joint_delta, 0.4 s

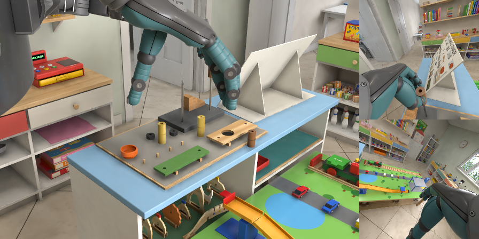R joints 36 124 -13 133 108 -58 34, 388 -361 485, 0 0 -100, 100 0 0, 96, tips 15 -12 123, 21 106 124, 4 106 125, -13 107 122. L joints 40 79 -51 97 39 -62 108, 573 567 215, 38 -13 -92, -34 -94 -1, 18, tips 15 -29 124, 23 -62 126, 6 -62 125, -10 -42 56. Torso joints 488. Base. Camera 351 -829 682, 7 89 -44, 100 -7 1

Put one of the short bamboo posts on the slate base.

L500480451472465538536485t502487496i499508497m500506498r500500500
